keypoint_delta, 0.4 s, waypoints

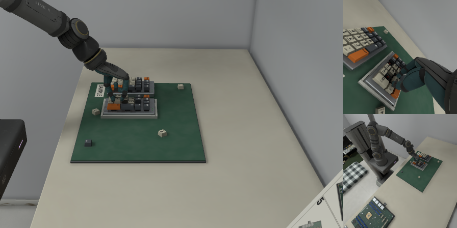R -133 557 1101, 0 100 0, 100 0 3, 4, tips 12 28 104, 13 51 105, 6 37 55. Base. Camera 607, 1 48 88, 100 -3 0

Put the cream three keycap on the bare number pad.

R500501500504500499495500499t501507498i502492498m500501498 B500500500
